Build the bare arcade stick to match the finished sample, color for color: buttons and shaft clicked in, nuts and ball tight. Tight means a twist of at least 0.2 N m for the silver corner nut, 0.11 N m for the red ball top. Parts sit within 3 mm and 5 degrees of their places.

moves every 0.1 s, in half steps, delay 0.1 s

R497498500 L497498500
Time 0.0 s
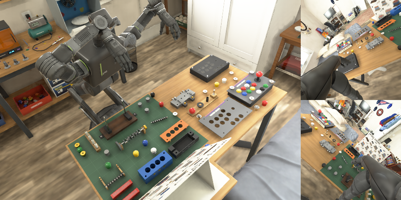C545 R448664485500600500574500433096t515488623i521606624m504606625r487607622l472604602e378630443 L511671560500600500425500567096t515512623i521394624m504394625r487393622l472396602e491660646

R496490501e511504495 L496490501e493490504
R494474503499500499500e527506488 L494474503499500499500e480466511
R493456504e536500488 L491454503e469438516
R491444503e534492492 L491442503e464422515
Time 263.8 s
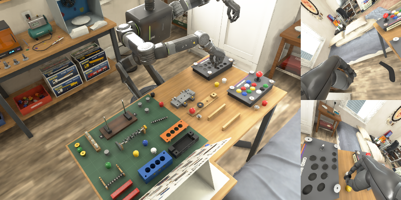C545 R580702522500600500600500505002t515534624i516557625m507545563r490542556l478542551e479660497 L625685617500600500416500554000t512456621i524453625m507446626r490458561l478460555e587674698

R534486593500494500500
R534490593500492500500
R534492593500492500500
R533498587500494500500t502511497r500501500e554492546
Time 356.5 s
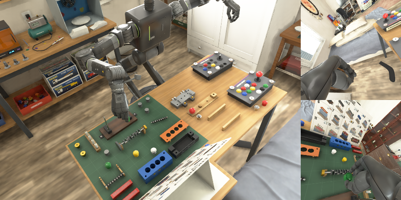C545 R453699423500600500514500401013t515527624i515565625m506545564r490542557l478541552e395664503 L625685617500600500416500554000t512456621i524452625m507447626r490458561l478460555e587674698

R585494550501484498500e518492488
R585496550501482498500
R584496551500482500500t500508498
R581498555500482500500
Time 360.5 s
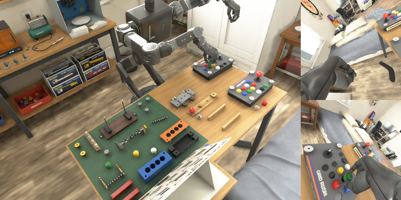C545 R575710536500600500594500465012t515527624i515565625m506545564r490542557l478541552e485663500 L625685617500600500416500554000t513456622i524452625m507446627r490458561l478460555e587674698

hold
R496498499
R494498498
hold
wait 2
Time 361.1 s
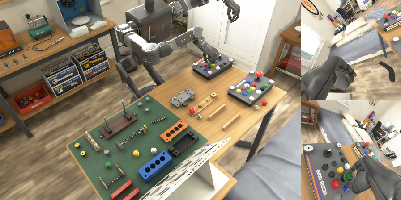C545 R574710535500600500593500465012t515527624i515565625m506545564r490542557l478541552e484663499 L625685617500600500416500554000t513456622i524452625m507446627r490458561l478460555e587674698

R499506502
R499516502
R500520500499500502500
R498516499
R497514501
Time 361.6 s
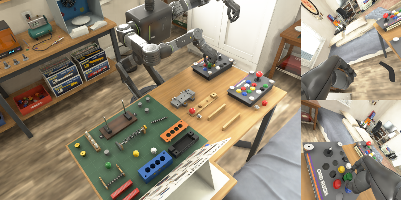C545 R574713536500600500593500465012t515527624i515565625m506545564r490542557l478541552e485664500 L625685617500600500416500554000t513456622i524452625m507446627r490458561l478460555e587674698

R497512501
R497510501
R497508501
R497504501
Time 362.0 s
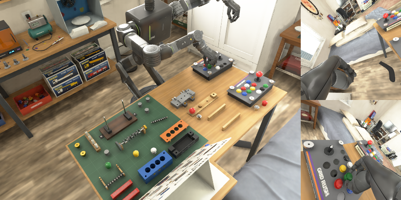C545 R574716536499600499593500465012t515527624i515565625m506545564r490542557l478541552e485666500 L625685617500600500416500554000t513456622i524452625m507446627r490458561l478460555e587674698

hold
hold
Rt500504499i501495499
Rt500499500i500499500
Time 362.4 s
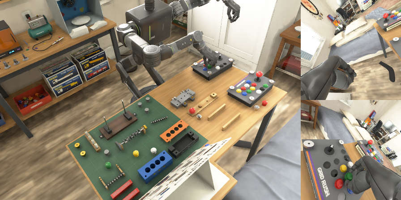C545 R575717536500600499594500465012t515528624i515565625m506545564r490542557l478541552e485666500 L625685617500600500416500554000t513456622i524452625m507446627r490458561l478460555e587674698

Ri500501500
Rt500498500i500501500
Rt500498500i500502500
Rt500497500i500502500
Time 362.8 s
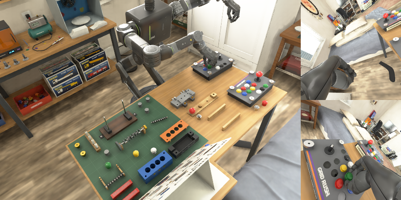C545 R574717536499600499594500465015t515526624i515567626m506545564r490542557l478541552e485667500 L625685617500600500416500554000t513456622i524452625m507446627r490458561l478460555e587674698

Ri500502500
Ri500503499m500499504r500500502l501498502
Ri500502500m500499507l500499503
Ri500501500m500499507r500498506l500500504
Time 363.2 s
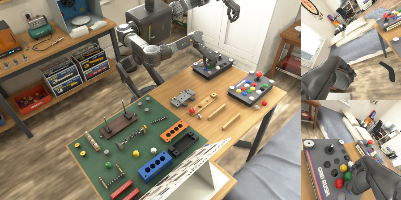C545 R574717536499600499593500465018t514524624i515570626m506544565r490542558l478541552e485667500 L625685617500600500416500554000t513456622i524452625m507446627r490458561l478460555e587674698

R498492499502500501500m500500505l500499503
R498482499502500504500r500501503l500500502
R496474499504500512500m500500502r500500502l500500502
R491472503507500522500r500500502
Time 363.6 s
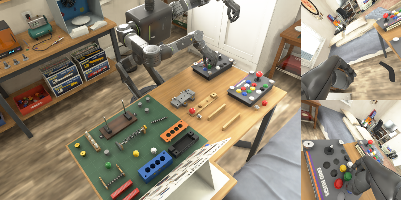C545 R574715535498600500593502465019t514523624i515571626m506543573r490541563l478540557e485666500 L625685617500600500416500554000t513456622i524452625m507446627r490458561l478460555e587674698

R484476506509500526500e518472512 Lt501500500
R477484509509500526500r500500501l501500501
R477496506508500520500
R483508503l500499501
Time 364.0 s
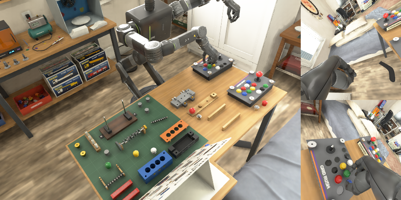C545 R571711537482598506592519465019t514523624i515571626m506543574r490541565l478540558e488661502 L625685618500600500416500554000t513456622i524452625m507446626r490458561l478460555e587674698

R489518502l500499501
R490526501501500503500
R490532501i500498500
R490536501
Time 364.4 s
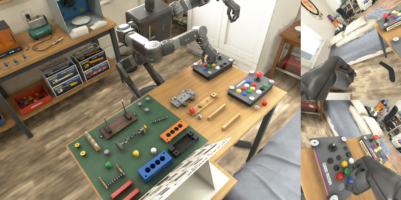C545 R570711537480598508591521465019t514523624i515572625m506543574r490541566l478539559e488661502 L625685618500600500416500554000t513456622i524452625m507446626r490458561l478460555e587674698

R489536502
hold
hold
R486518503
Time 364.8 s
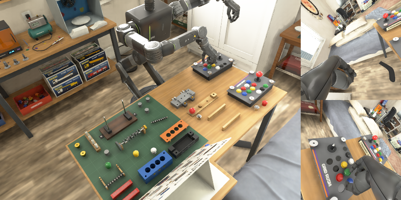C545 R571712537482598507592520465018t514523624i515569624m506543574r490541566l478539560e488662501 L625685618500600500416500554000t513456622i524452625m507446626r490458561l478460555e587674698

R486504503i500501502
R487492501i500501502
R490482501i500499501
R493484500i500497500
